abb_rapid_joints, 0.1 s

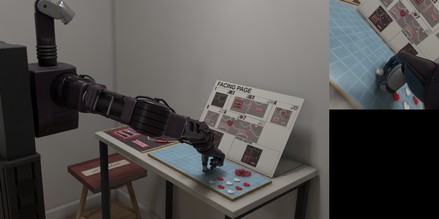R joints 78 91 -102 106 67 -31 24, 428 -411 15, 2 0 -100, 100 7 2, 6, tips 14 25 91, 15 51 92, 5 37 54, -8 34 49, -18 34 45. Torso joints 597. Base. Camera -481 -1122 564, 67 69 -27, 72 -69 1
MoveAbsJ [78.3,90.8,-102.2,106.5,67.0,-30.7,23.9], vmax, fine, tool0;
g_MoveTo 6.5;
Set_thumb [14.2,24.9,90.5];
Set_index [15.0,50.8,91.5];
Set_middle [5.0,37.3,54.3];
Set_ring [-7.8,34.2,49.4];
Set_little [-17.8,33.8,44.5];
Set_torso [596.9];
Set_base [0.0,0.0,0.0];

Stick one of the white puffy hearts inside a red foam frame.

g_MoveTo 0.0;
Set_thumb [14.4,28.9,89.1];
Set_index [15.7,46.5,89.6];
Set_middle [5.0,37.8,53.7];
Set_ring [-7.9,34.4,49.2];
Set_little [-17.6,34.0,44.3];
